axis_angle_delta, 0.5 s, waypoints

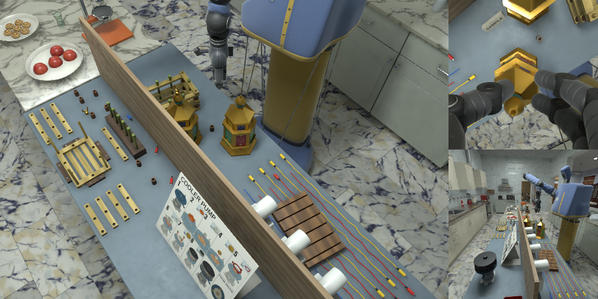R 516 -4 1183, 1 1 -100, -78 -63 -1, 21, tips 0 -22 176, 15 22 178, -15 21 178. Base. Camera 1282 645 2202, -43 -35 -83, -63 78 0

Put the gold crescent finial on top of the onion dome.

position: 6.5 -13.2 2.3; rotation: 0.24 -0.27 0.93 9.6; gripper: 1.1; thumb: 0.0 0.5 -0.1; index: 0.0 -0.4 -0.1; middle: 0.0 -0.4 -0.1
base: 0.0 0.0 0.0
